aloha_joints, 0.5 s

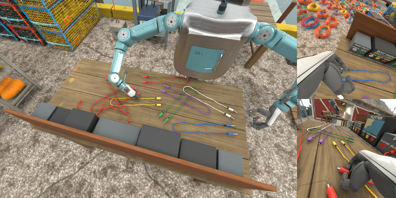R joints 39 71 -62 72 133 -64 -68, 360 -406 819, -35 29 -89, 64 77 0, 3, tips 17 33 106, 18 59 108, 6 44 74. L joints 27 75 -29 115 85 -52 83, 453 280 981, -1 -83 -56, -74 -37 56, 14, tips 17 -26 106, 17 -68 108, 7 -43 74. Torso joints 328. Base. Camera 861 -153 1672, -49 -16 -86, -27 96 -3
[0.477, 1.313, -0.508, 2.002, 1.487, -0.914, 1.441, 0.15, 0.017, -0.026, 0.106, 0.017, -0.068, 0.108, 0.007, -0.043, 0.074, 0.677, 1.244, -1.083, 1.261, 2.321, -1.110, -1.187, 0.03, 0.017, 0.033, 0.106, 0.018, 0.059, 0.108, 0.006, 0.044, 0.074, 0.328, 0.000, 0.000, 0.000]

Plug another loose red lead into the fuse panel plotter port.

[0.477, 1.313, -0.508, 2.002, 1.487, -0.914, 1.441, 0.15, 0.017, -0.026, 0.106, 0.017, -0.068, 0.108, 0.007, -0.043, 0.074, 0.677, 1.244, -1.083, 1.261, 2.321, -1.111, -1.186, 0.00, 0.021, 0.056, 0.092, 0.023, 0.037, 0.092, 0.006, 0.044, 0.070, 0.328, 0.000, 0.000, 0.000]
